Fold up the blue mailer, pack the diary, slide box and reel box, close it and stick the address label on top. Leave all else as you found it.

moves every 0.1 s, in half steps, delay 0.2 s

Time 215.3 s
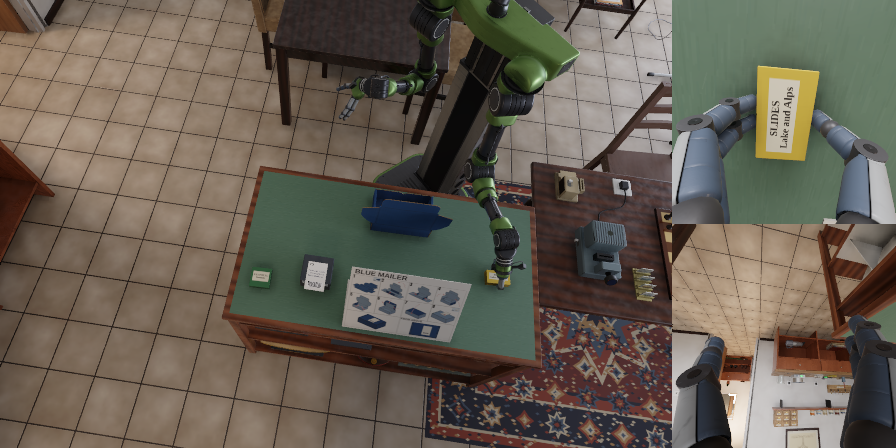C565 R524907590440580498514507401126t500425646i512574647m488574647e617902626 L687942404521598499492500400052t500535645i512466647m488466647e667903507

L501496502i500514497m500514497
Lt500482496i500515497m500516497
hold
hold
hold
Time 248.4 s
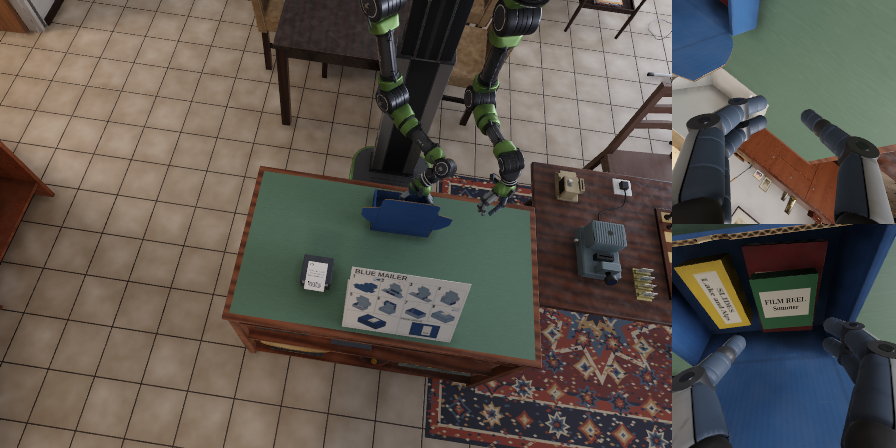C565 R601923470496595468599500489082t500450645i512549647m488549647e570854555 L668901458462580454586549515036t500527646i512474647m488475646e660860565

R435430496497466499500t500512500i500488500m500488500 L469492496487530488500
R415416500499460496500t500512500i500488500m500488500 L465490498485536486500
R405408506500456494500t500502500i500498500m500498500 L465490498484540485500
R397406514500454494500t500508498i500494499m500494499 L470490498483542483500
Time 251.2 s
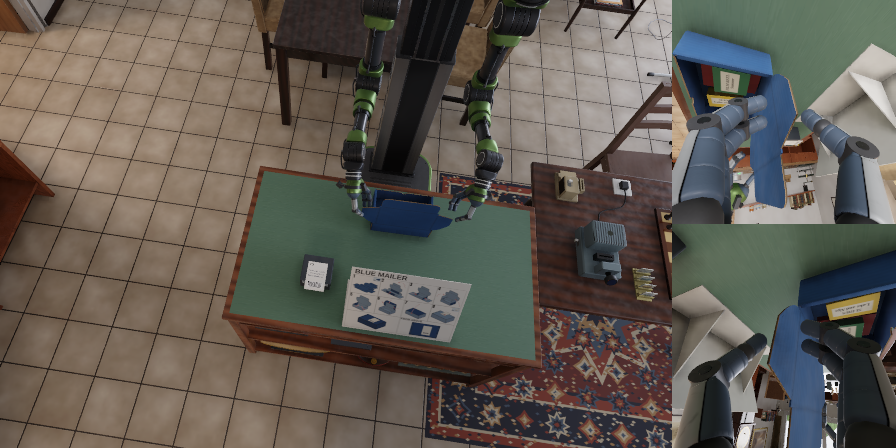C565 R547907458537586465543518589036t500473645i512526647m488526647e549860578 L634898451456586474519481404036t500527646i512474647m488475646e659860568

R501500502 L474548488
L482536492
L490520495
hold
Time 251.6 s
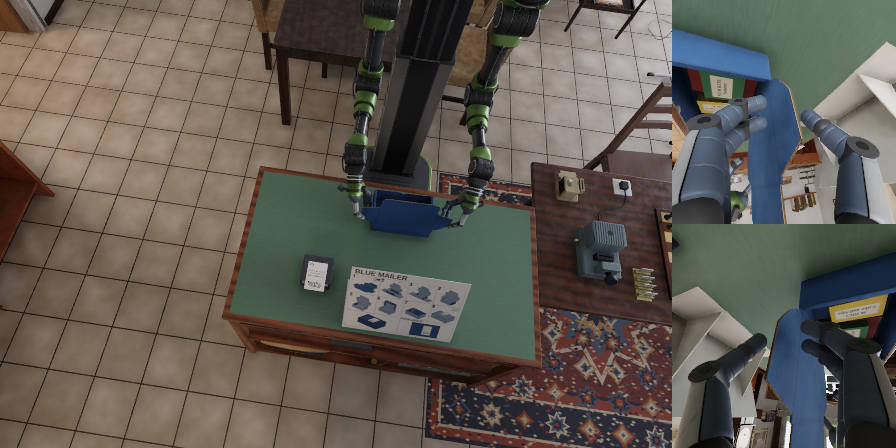C565 R548908457537586465543518588035t500473645i512526647m488526647e549860578 L629907448456586474518481404036t500527646i512474647m488475646e659860566

hold
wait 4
R503498501 L503500503
hold
hold
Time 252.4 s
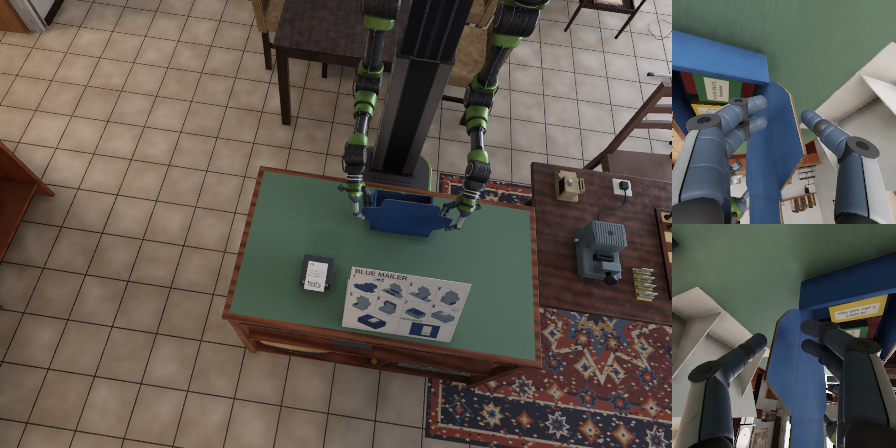C565 R548909457537586465543518588035t500473645i512526647m488526647e549860578 L628909448456586474519481404036t500527646i512474647m488475646e659860565

L501498502
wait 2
Rt500505500i500495500m500495500 Lt500495500i500506500m500504501
hold
Rt500505500i500495500m500495500 Lt500495500i500506500m500505500
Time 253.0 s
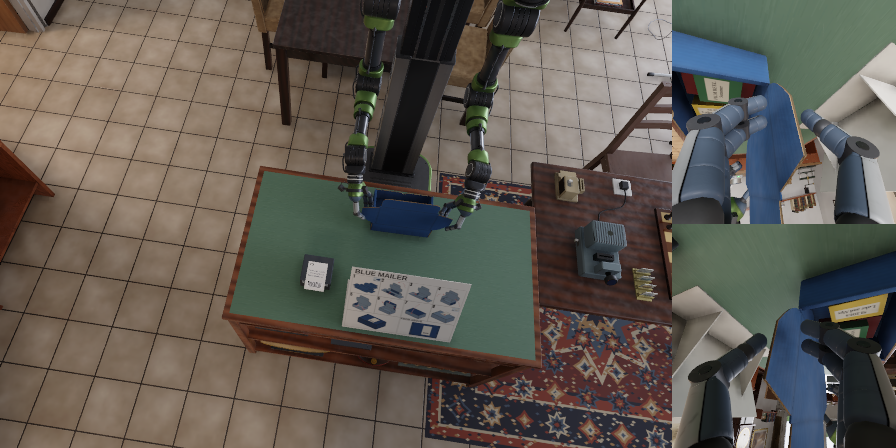C565 R548908457537586465543518588034t500474645i512525647m488525647e549860578 L628909448456586474519481404034t500526646i512475647m488475646e659860565

Rt500505500i500495500m500495500 Lt500495500i500506500m500506500
Rt500505500i500495500m500495500 Lt500495500i500506500m500506500
Rt500505500i500495500m500495500 Lt500495500i500506500m500506500
Rt500505500i500495500m500495500 Lt500495500i500506500m500506500
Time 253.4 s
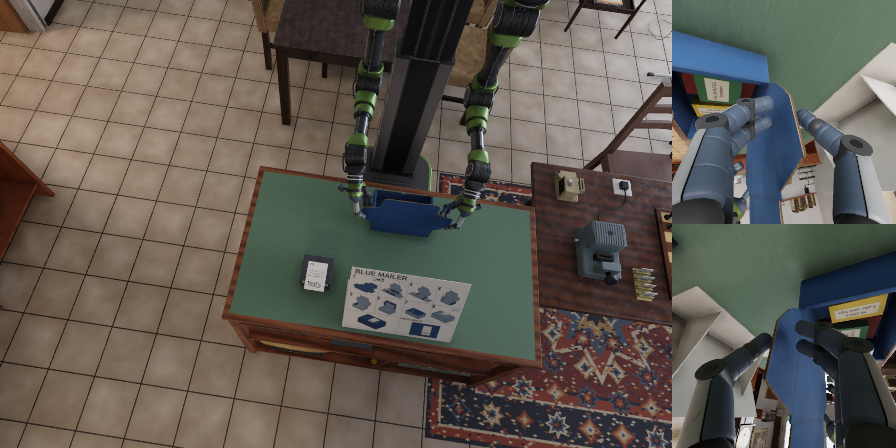C565 R548908457537586465543518588022t500480645i512519647m488519647e549860578 L628909448456586474519481404022t500520646i512482647m488481647e659860565

Rt500505500i500495500m500495500 Lt500495500i500506500m500506500
Rt500505500i500495500m500495500 Lt500495500i500506500m500506500
Rt500505500i500495500m500495500 Lt500495500i500506500m500506500
Rt500505500i500495500m500495500 Lt500495500i500506500m500506500
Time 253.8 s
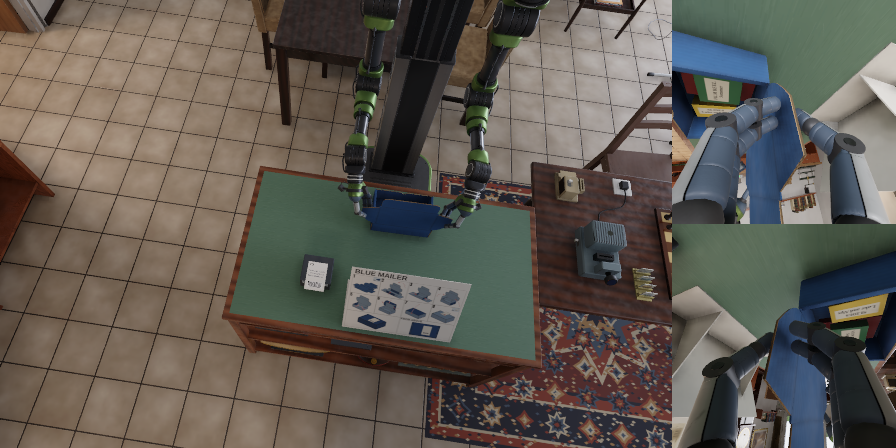C565 R548908457537586465543518588010t500486645i512513647m488514647e549860578 L628909448456586474519481404008t500514646i512489647m488488647e659860565

Rt500501500i500494500m500495500 Lt500499499i500502499m500502499
Rt500499500i500494500m500499500 Lt500491496i500507497m500509496
Rt500510496i500494497m500492497 Lt500482490i500513493m500515492
Rt500520490i500489493m500486493 Lt500476486i500517490m500520489
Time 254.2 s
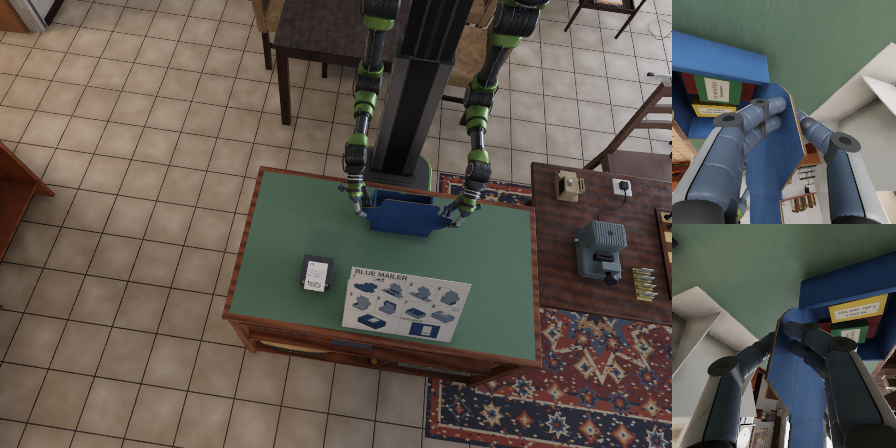C565 R548908457537586465543518588003t500488646i512506647m488510648e549860578 L628909448456586474519481404001t500511645i512494646m488491647e659860565

Rt500526485i500484490m500481490 Li500517491
Rt500523486m500480490
Rt500522487i500483491 Lm500519491
hold
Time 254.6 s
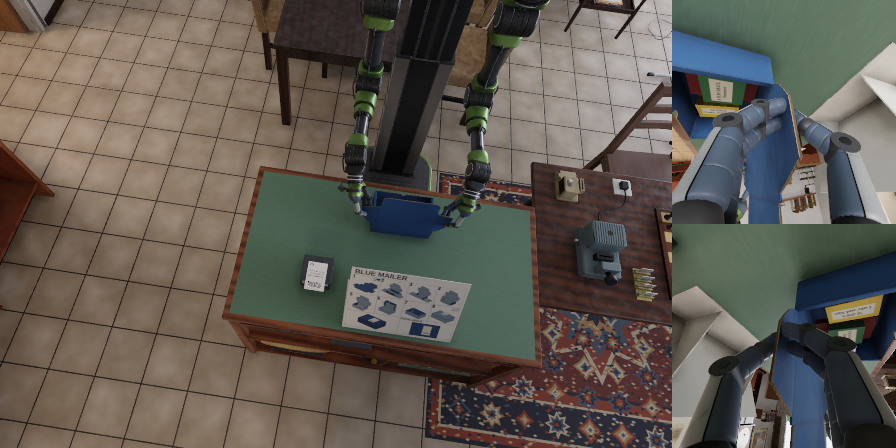C565 R548909457537586465543518589000t500492644i512505645m488509646e549860578 L628909448456586474518481404000t500509644i512495646m488492646e659860565

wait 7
R499498504501508497500 L501498504501492502500
R501498508504516494500 L500498506504484505500
R502498512505526490500 L500498511509474507500
R505498513506532487500 L500498513512470511500
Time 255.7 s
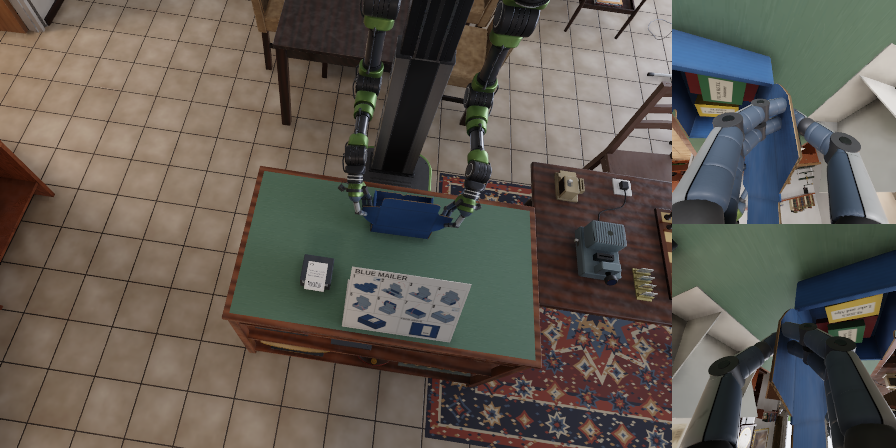C565 R548909457537586465545517588000t500492644i512505645m488509646e549860578 L628909448456586474521481404000t500509644i512495646m488492646e659860565

R505498513507534485500t500522488i500484492m500479489 L500498513513466512500
R505500515509536484500 L500498513511464513500t500479488i500516492m500520489
R505500513510536486500 L500500513511464513500
R505500515510536486500 L498500513513464512500
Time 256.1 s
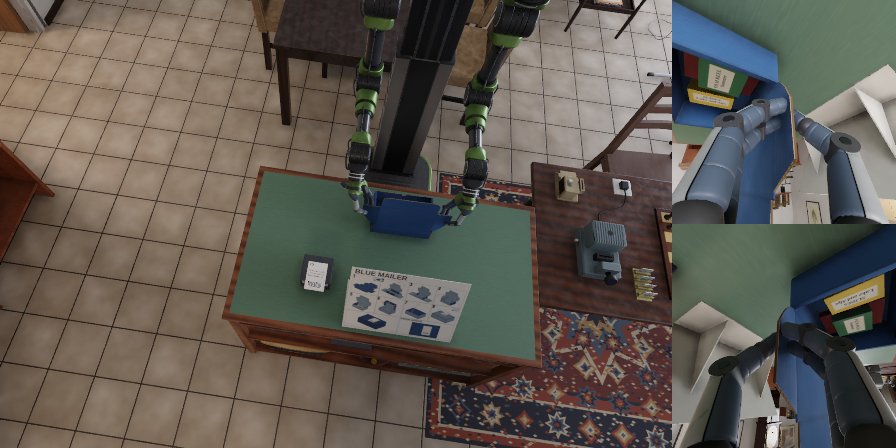C565 R549909459537585462561509579000t500492644i512505645m488509647e549860580 L628909450455585472538490408000t500508644i512496645m488491647e659860567

R507498514507536485500 L498498513513464512500
R508498516507536483500i500486493 L497498516511464513500i500514493m500523489
R510500517507536483500 L496498518512464515500
R513500519507534483500t500521488m500477487 L494500519510464517500
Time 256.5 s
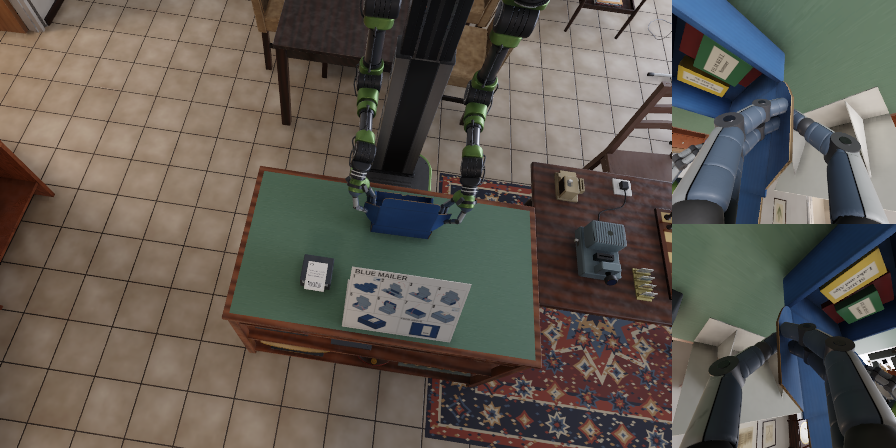C565 R550909461536583458578498563000t500492644i512504645m488510647e550860582 L628909452455584468559501419000t500508644i512496645m488490647e659860569

R513500519506534481500 L492500520510464517500t500480489m500524487
R512500517506534481500 L492500520510464517500
R514500516506534481500 L490500520510464517500
R514500516506534481500 L490500520510464517500
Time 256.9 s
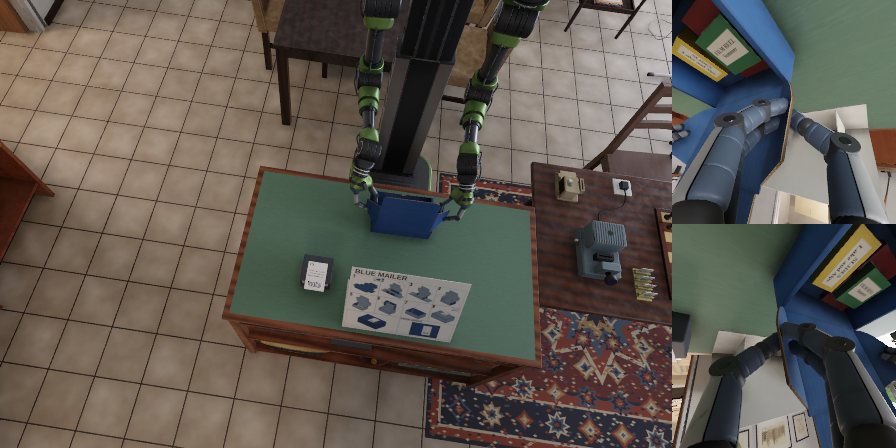C565 R553909464536581454588487545000t500493644i512504645m488510647e550860584 L626909455454581464574512434000t500508643i512496645m488490647e660860571

R516502515503534480500 L488502519509464518500
R518502515503534478500t500520489m500475486 L486502520507466519500
R520502514501534478500 L485502518507466521500
R520502514501534478500 L485502518507466521500
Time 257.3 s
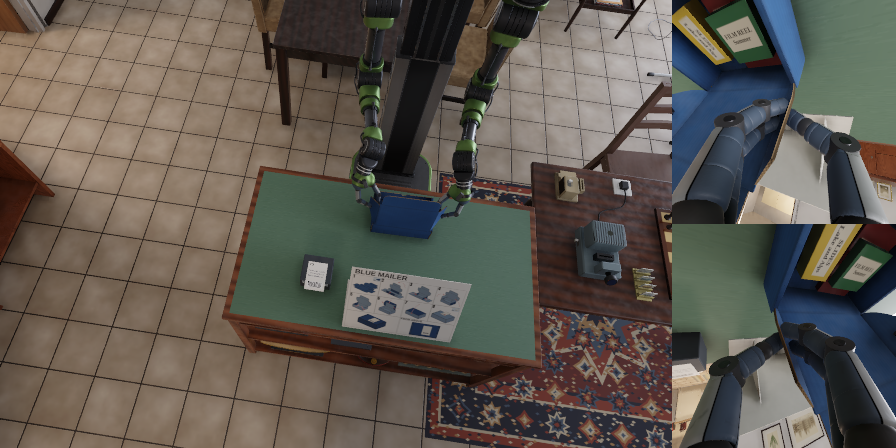C565 R555910466535579449593476527000t500493643i512504645m488511647e550860586 L624910458454579459584523451000t500507643i512496645m488490647e660860572

R520502514501534478500 L483502517506466523500t500481490m500525486
R519502512500532477500 L483504517506468523500
R521504512499532475500t500519490i500486493m500474486 L482504515506468523500
R520504510499530475500 L482506515504468524500
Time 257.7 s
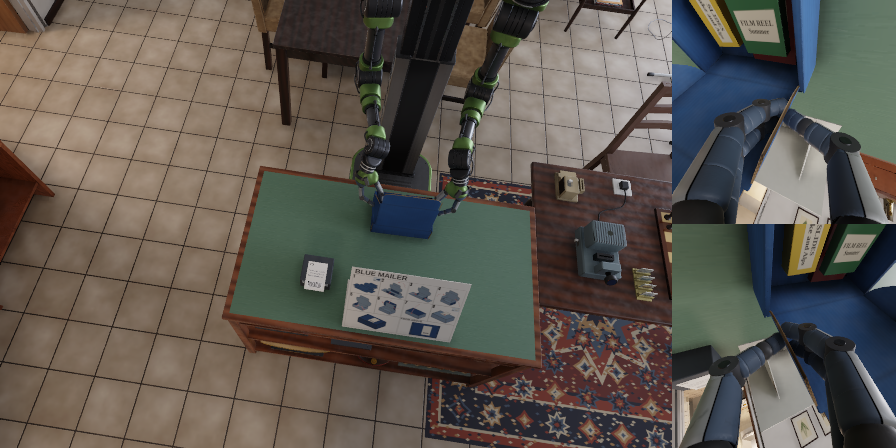C565 R558910468534575444593466510000t500494643i512505645m488511647e549860587 L622910460454576454588534468000t500507643i512496645m488490647e661860573

R521506512496528476500 L483508517502470523500t500482491
R518510515491524480500 L483510519497474522500
R515514518479516488500 L488514521485484518500
R510518522470506498500t500518491i500484492m500474485 L494520524472492512500
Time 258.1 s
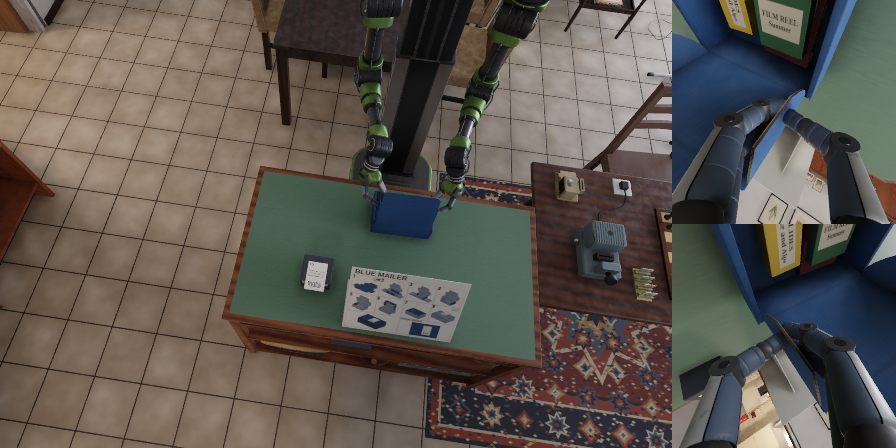C565 R562911469533570437588453494000t500494643i512505646m488511647e549860589 L619911462453570447587546485000t500506643i512495646m488490647e661860575

R506522523465500504500 L499522526465500504500t500484492i500517491m500526485
R504522522463496509500 L501524525461504499500
R503522520464492511500 L502524523461508497500
R500522519464492513500 L503524520462508494500
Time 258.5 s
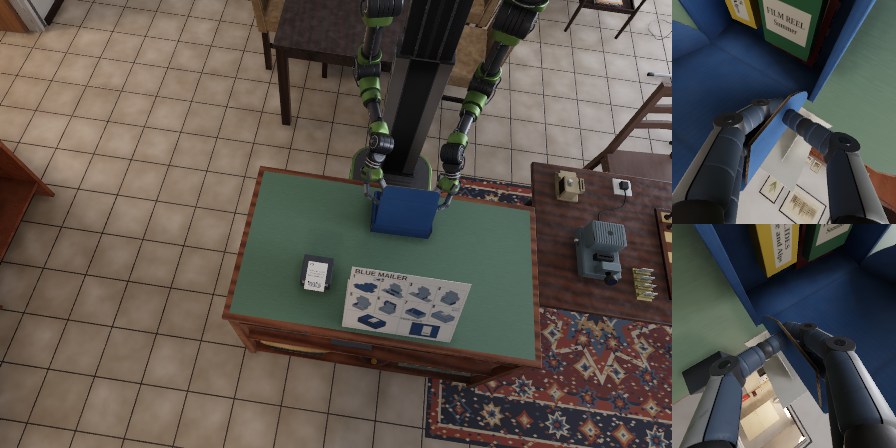C565 R563914472531558425587451498000t500494643i512506646m488510647e547859597 L618914465452559435585549482000t500506643i512495646m488491647e665859581

R500522517465492515500t500517492i500483491 L504524518461508493500
R501520515466492517500 L503522516462508490500
R500518513471492515500 L503520514468508492500
R501512510477494512500 L501516510475508494500
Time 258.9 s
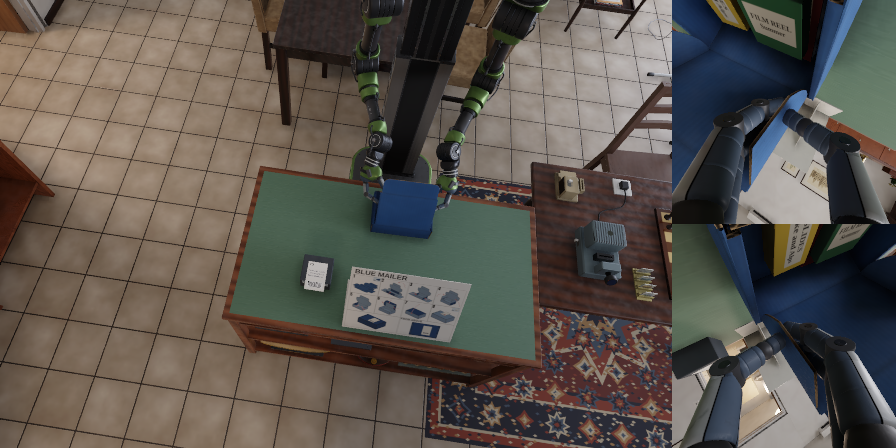C565 R563918475530543415592462513000t500494643i512506646m488510647e545858604 L619918468451543424586538467000t500506643i512494646m488491647e669858588

hold
R501502504492498503500 L499504504
Lt500485493i500518490
R501498502 L499500503497500499500
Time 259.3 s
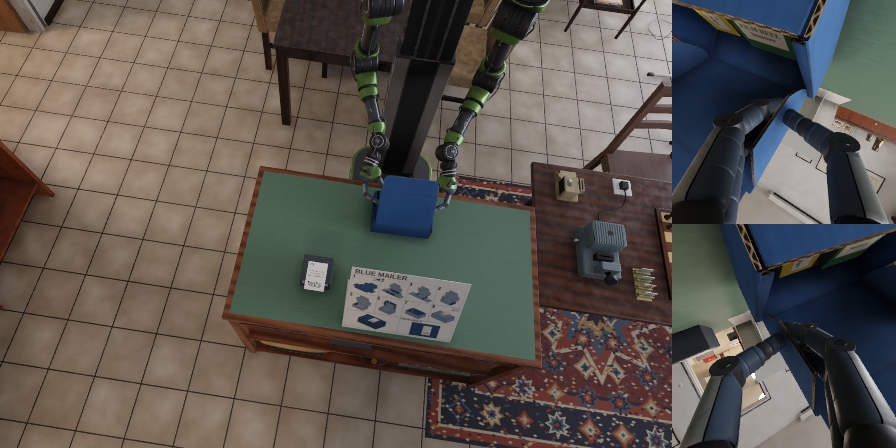C565 R563920476530537412593468519000t500494643i512506646m488509647e544858605 L619920469450536421586532460000t500506643i512494647m488492647e670858588

hold
hold
hold
Rt500516492i500482490m500475485
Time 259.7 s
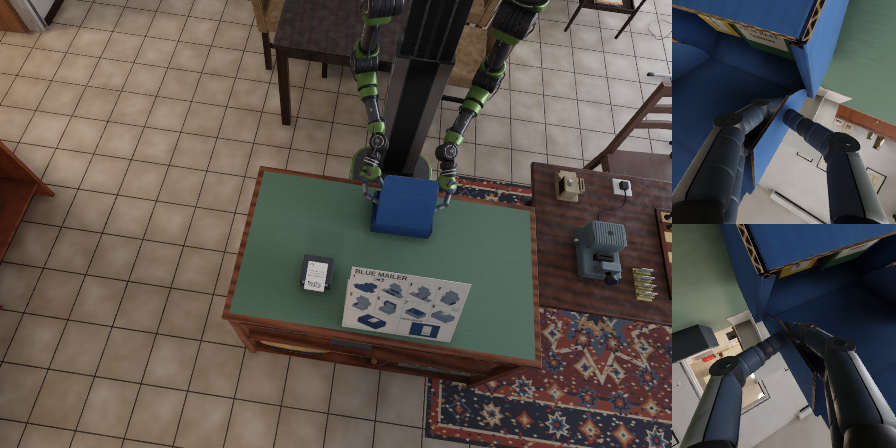C565 R563920476531536412593468519000t500494643i512507646m488509647e544857605 L619920470450536421586531460000t500507643i512494647m488492647e670858588

hold
L499506504496500501500
L500514506494500500500
L501520508492502501500
L499524509492502501500t500485494i500519489m500524485
L499526509492500501500
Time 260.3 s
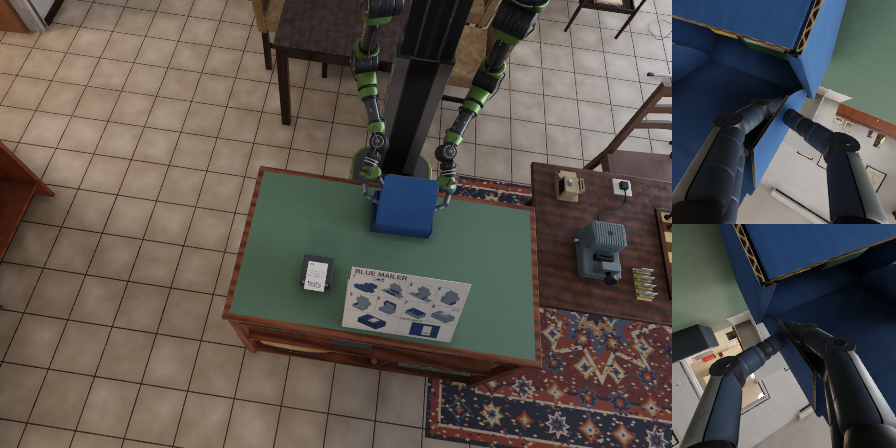C565 R563920476530536412593469519000t500494643i512506646m488509647e544857605 L619921470450534420586531460000t500507643i512494647m488492647e670858588

L499526509492500501500
L500528506492500501500
L500528506492502501500
L499526504
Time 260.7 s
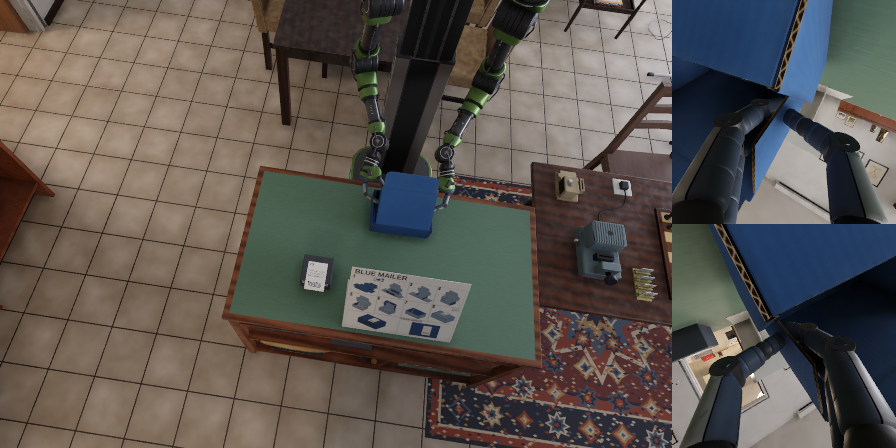C565 R563920476530536412593469520000t500493643i512506646m488509647e544857605 L619925471450529418586529458000t500507643i512494647m488493646e670858587

L499524504
L499520503
Lt500481489i500519490m500519491
hold
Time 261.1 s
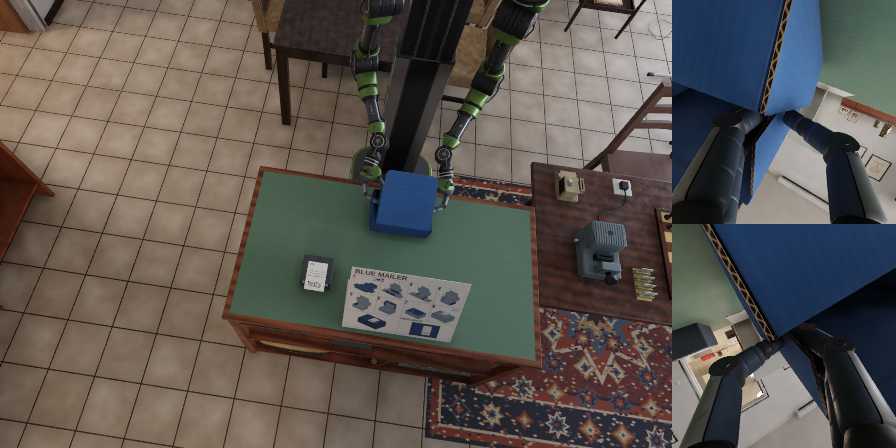C565 R563920476530535412593469520000t500493644i512505646m488509647e544857604 L619927471449525417585528456000t500507643i512494647m488492646e669858585

hold
hold
R498508501497500499500t500516493m500474484
R499516503493500498500
R499524504489500500500
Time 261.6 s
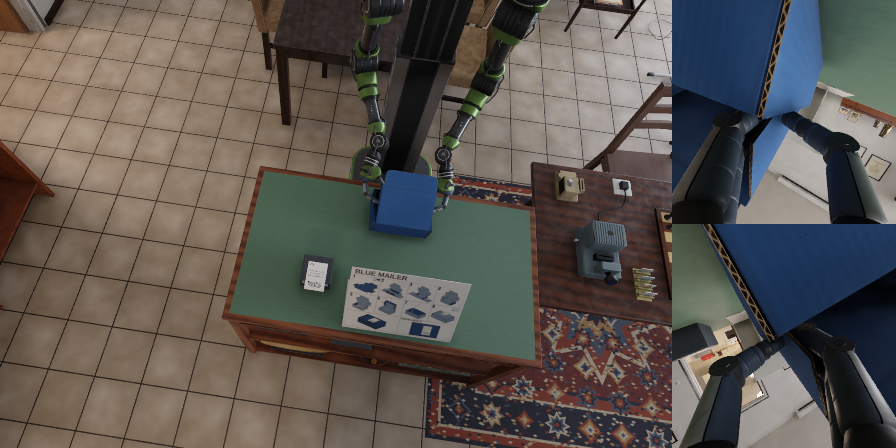C565 R563920476530536412593470520000t500493644i512505646m488509646e544858604 L619927471449525417585528456000t500505642i512493647m488492646e669858585

R502526506489500498500
R505526507489500498500
R505524507491500499500
R506518506494498500500
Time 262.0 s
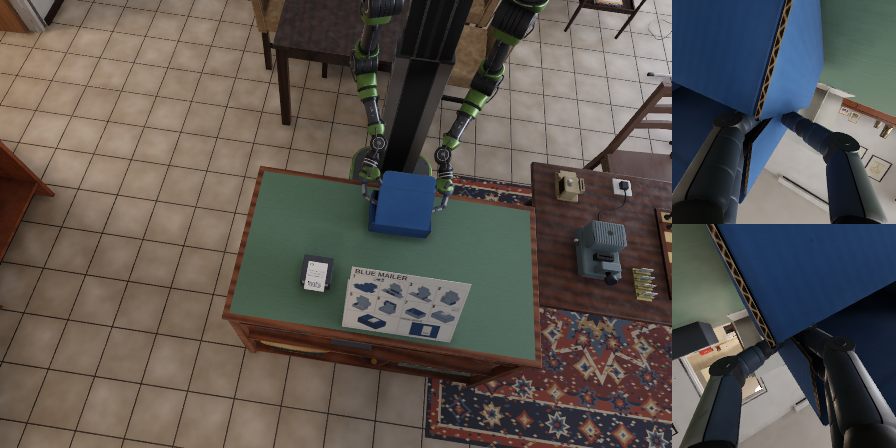C565 R563924477529530409593471521000t500492644i512506646m488508646e544858603 L618927471449526418585528456000t500505642i512493647m488490647e669858585

Rt500517492i500481490m500477486
hold
hold
hold
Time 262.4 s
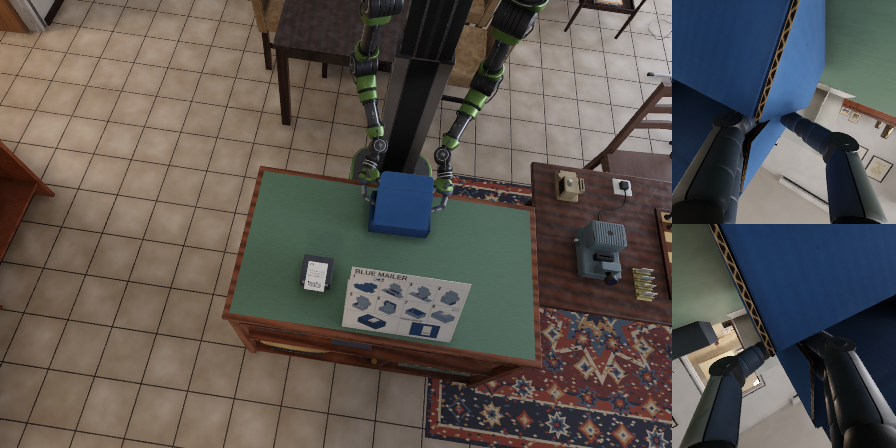C565 R563926478529527408594472522000t500492644i512507647m488507646e544858602 L618927471449526418585528456000t500504641i512493647m488489647e669858585

R502500499500500500500i500480488m500478486
hold
hold
hold
R502500499500500500500
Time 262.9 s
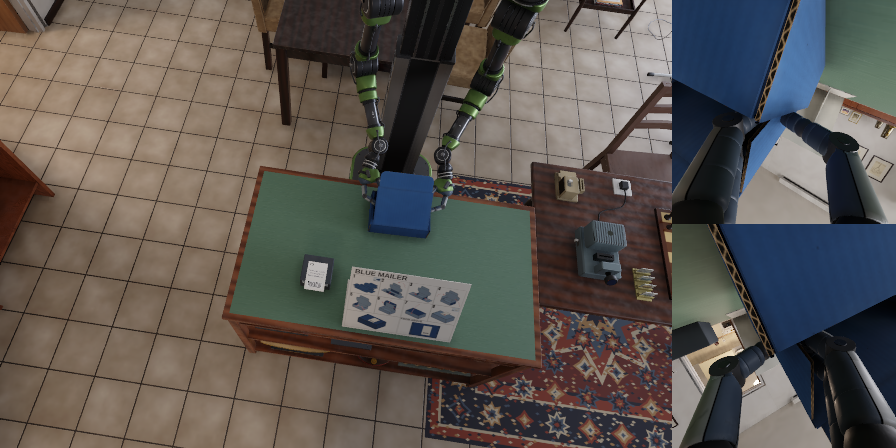C565 R563926477529527408594472522000t500492644i512507647m488507646e545858601 L618927471449526418585528456000t500504641i512493647m488489647e669858585

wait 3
Rt500516493i500481489m500479487
Rt500508497i500490496m500489495
Rt500499500i500501500m500501500
Rt500498500i500501500m500502500
Rt500497500i500502499m500502499
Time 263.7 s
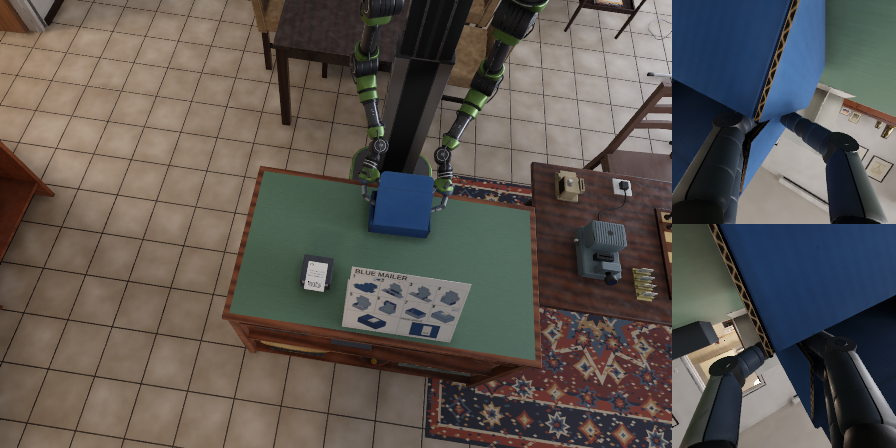C565 R563926478529527408594472521000t500492644i512508647m488508646e545858601 L618927471449526418585528456000t500504641i512493647m488489647e669858585

Rt500496500i500503499m500503499 Lt500484491m500523488
Rt500490500i500510499m500508500
Rt500479501i500518500m500517501
Rt500478501m500515501 L508512504502498499500
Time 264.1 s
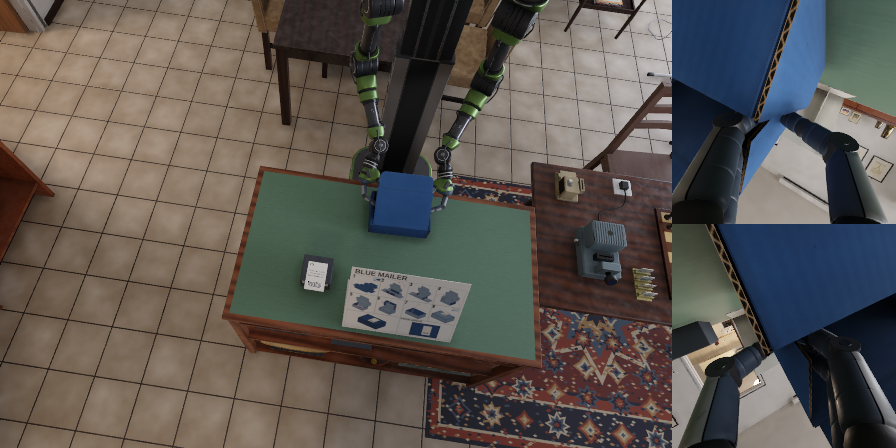C565 R563926478529527408594472522008t500487644i512512646m488512646e545858602 L618927471449526418585528456000t500504641i512493647m488489647e669858585

Rt500481500
Rt500486500
Ri500501500m500502500
Rt500505501
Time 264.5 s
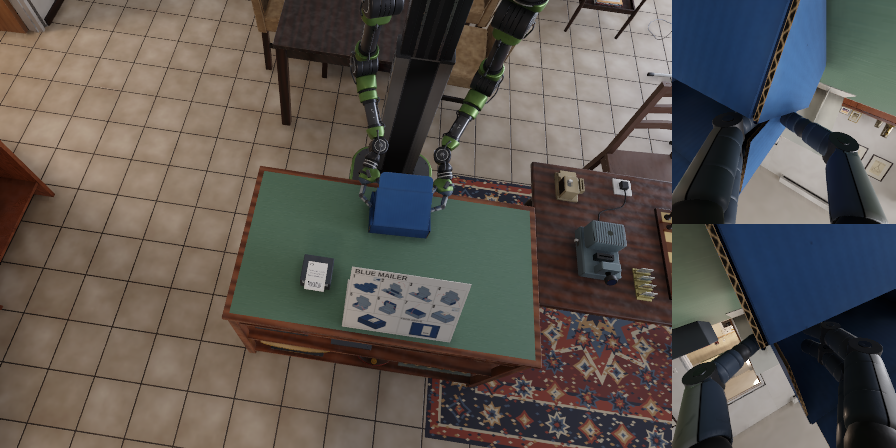C565 R563926478529527408594472522044t500465645i512527647m488526647e544858602 L618927471449525418585528456000t500504641i512493647m488489647e669858584

Rt500509501
Rt500509501
hold
Rt500505499
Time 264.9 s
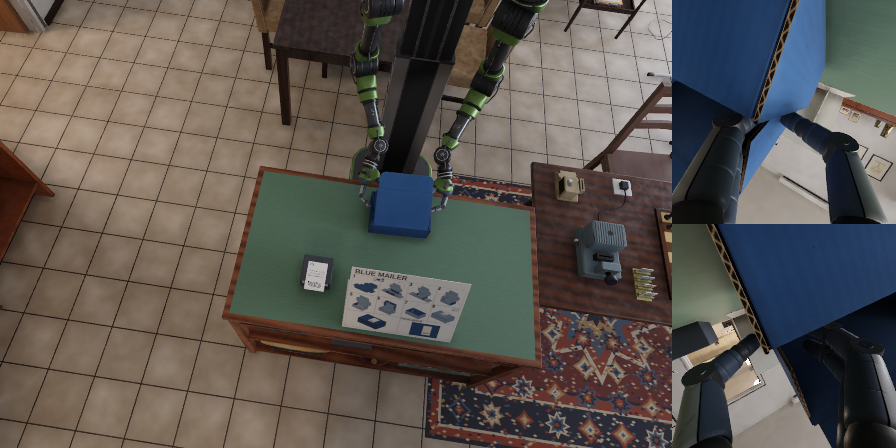C565 R563926477529527408594472522043t500467646i512528647m488527647e545858601 L618927471449525418585528456000t500504641i512493647m488489647e669858584

Rt500505499
Rt500505499
Rt500505499
Rt500506499
